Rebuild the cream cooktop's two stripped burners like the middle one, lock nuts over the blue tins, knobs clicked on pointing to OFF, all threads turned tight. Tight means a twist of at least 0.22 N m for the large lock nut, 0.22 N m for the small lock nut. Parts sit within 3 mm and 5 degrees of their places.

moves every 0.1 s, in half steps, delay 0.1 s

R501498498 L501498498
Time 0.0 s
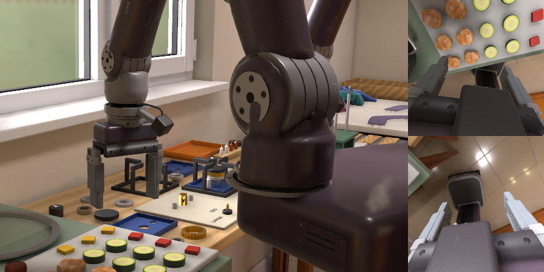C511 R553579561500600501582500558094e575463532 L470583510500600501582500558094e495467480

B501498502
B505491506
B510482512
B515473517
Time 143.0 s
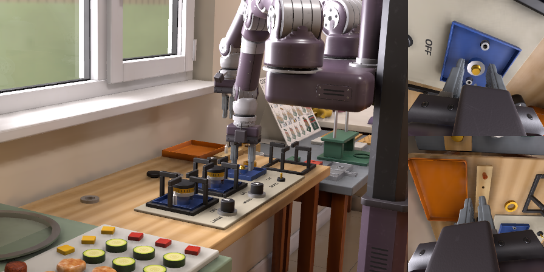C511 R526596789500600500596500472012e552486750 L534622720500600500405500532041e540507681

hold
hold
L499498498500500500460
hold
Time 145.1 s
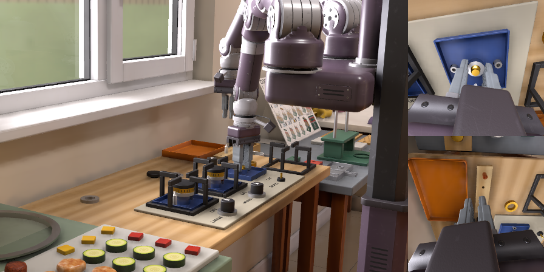C511 R526596789500600500596500472012e552486750 L534623720499600501580500560029e540507681

L503496495498608499500
L501496496499608498500
L501496496499608498500
L501496496499606498500
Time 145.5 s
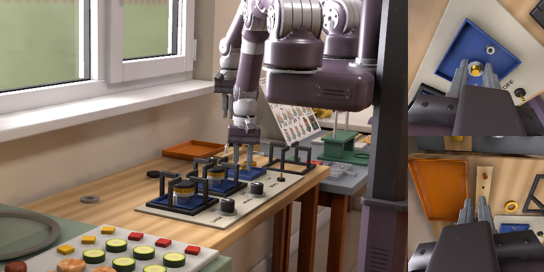C511 R526596789500600500596500472012e552486750 L534623720499600500599501484029e540507681

L501496496498606499500
L501496496498608499500
L501496496499608498500
L501496496499608498500
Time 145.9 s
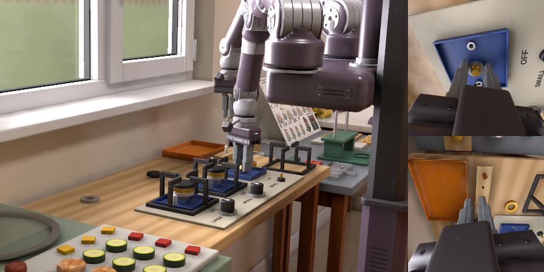C511 R526596789500600500596500472012e552486750 L534623720499600500557501418029e540507681

L501496496498608499500
L501496496498608499500
L501496498498608499500
L501496498500608500500
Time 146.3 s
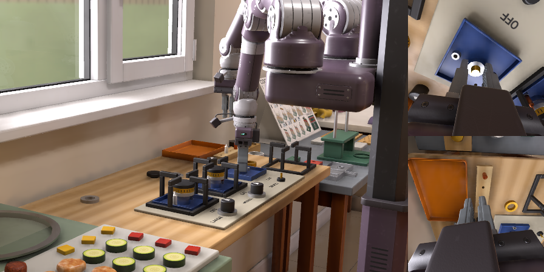C511 R526596789500600500596500472012e552486750 L534623720500600500480500402029e540507681

L501496498500606500500
L501496498500592500500
L501496498500564500500
L501496498500536500500
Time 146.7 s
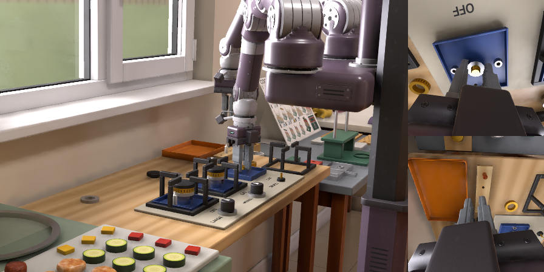C511 R526596789500600500596500472012e552486750 L534623720500600500418500442029e540507681

hold
L501496498500504500500
hold
hold
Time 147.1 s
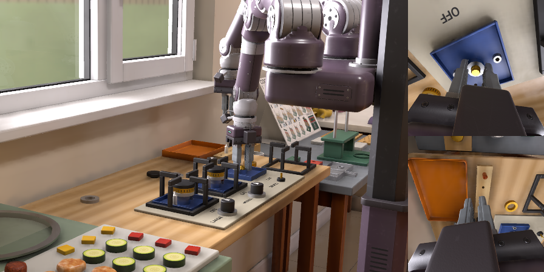C511 R526596789500600500596500472012e552486750 L534623720500600500410500457029e540507681

L501496498500500500512
hold
hold
hold
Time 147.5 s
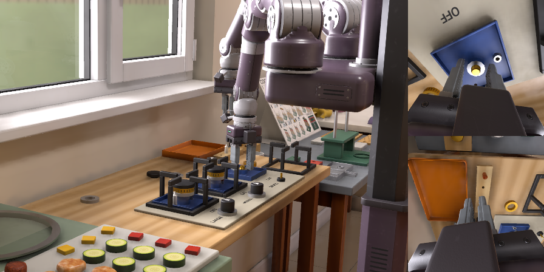C511 R526595789500600500596500472012e552486750 L534623720500600500410500457041e540507681

L499498496500490500500
L499498498500476500500
L501498498500450500500
L501498498500420500500
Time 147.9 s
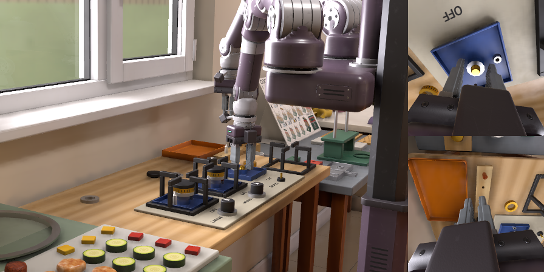C511 R526596789500600500596500472012e552486750 L534623720500600500412500452041e540507681

L501498498500400500500
L501498498501394502500
L501498496501392502500
L501498498500392500500
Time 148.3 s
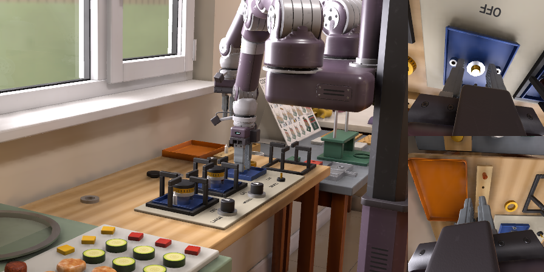C511 R526596789500600500596500472012e552486750 L534623720500600500465500406041e540507681

L499498498500392500500
L499498498500392500500
L501498498500392500500
L501498498501392502500
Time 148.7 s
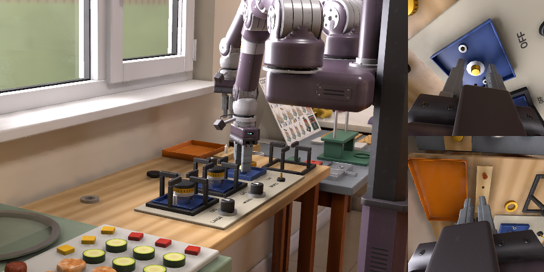C511 R526596789500600500596500472012e552486750 L534623720500600500543500410041e540507681

L501498496499392502500
L501498496500392500500
L501498498500392500500
L499498498500394500500
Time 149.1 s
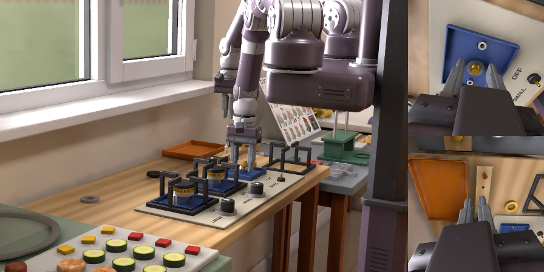C511 R526596789500600500596500472012e552486750 L534623720500600500595500469041e540507681

L501498498501394502500
L501498498501392502500
L501498498500392500500
L499498498500392500500
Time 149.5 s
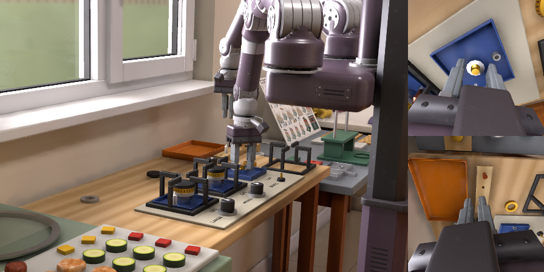C511 R526596789500600500596500472012e552486750 L534623720500600500588500547041e540507681

L499498498501392502500
L501498498501392502500
L501498498500392500500
L501498498500394500500
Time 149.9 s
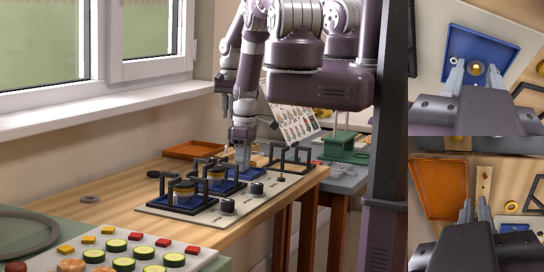C511 R526596789500600500596500472012e552486750 L534623720500600500527501596041e540507681

L501498498501408502500
L501498498501436502500
L499500498502464499500
L499506498502486499500
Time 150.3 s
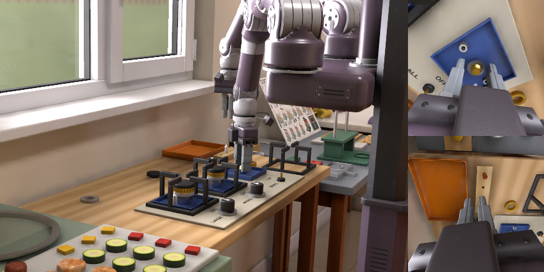C511 R526596789500600500596500472012e552486750 L534623720500600499462501593041e540507681

L501508498
hold
hold
hold
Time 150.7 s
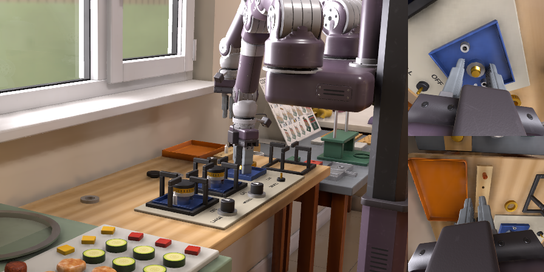C511 R526596789500600500596500472012e552486750 L534624720500600500457500590041e540509681

L501498496500500500460
hold
hold
hold
L501498496500508500500
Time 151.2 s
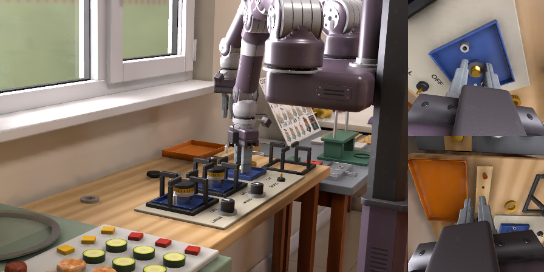C511 R526596789500600500596500472012e552486750 L534624720500600500456500590029e540509681

L501500496500524500500
L501500496500550500500
L501500496500582500500
L501500496500602500500
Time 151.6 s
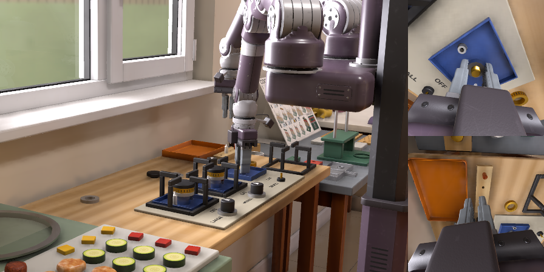C511 R526595789500600500596500472012e552486750 L534624720500600500475500597029e540509681

L501500496500608500500
L501500498499610498500
L501498498499610498500
L501498498499610498500
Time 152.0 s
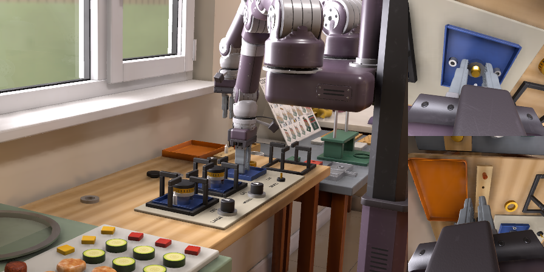C511 R526596789500600500596500472012e552486750 L534624720500600500550500586029e540509681

L501498498499608498500
L501498498499608498500
L501498498499610498500
L501498498499610498500
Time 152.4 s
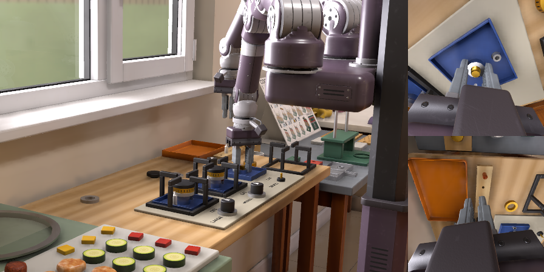C511 R526596789500600500596500472012e552486750 L534624720500600500597500523029e540509681

L501498498499610498500
L501498498499610498500
L501498498499608498500
L501498498499592498500
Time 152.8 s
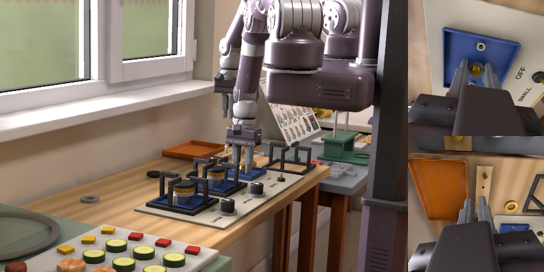C511 R526595789500600500596500472012e552486750 L534624720499600500583501444029e540509681

L501498498499566498500
L503498497499536498500
L503498497499514498500
hold
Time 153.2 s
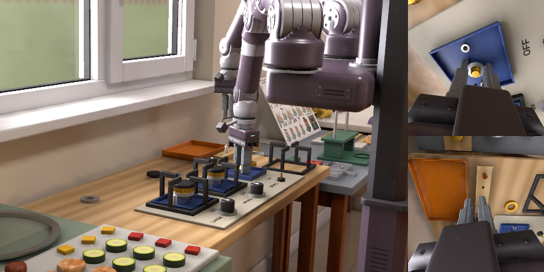C511 R526596789500600500596500472012e552486750 L534624720499600501545501411029e540509681

hold
L503498497499514498500
L503498497499528498500
L503498497499522498500
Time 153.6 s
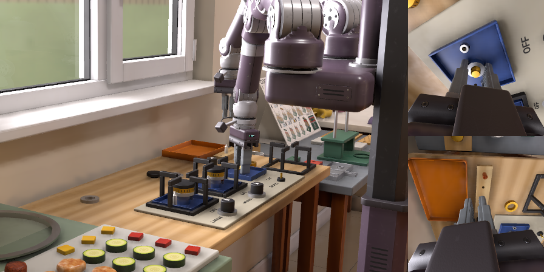C511 R526596789500600500596500472012e552486750 L534624720499600501539501408029e540509681

hold
hold
L503498497498514499500
L503498497498528499500
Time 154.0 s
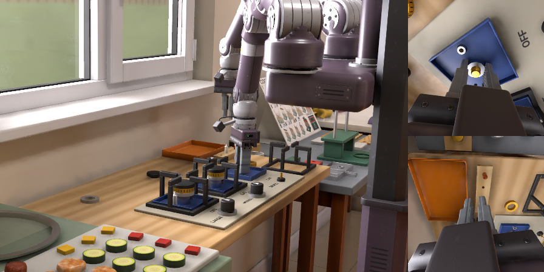C511 R526596789500600500596500472012e552486750 L534624720499600501530501405029e540509681

L503498497499522498500
hold
hold
R501498498500500500514 L503498497500502500533
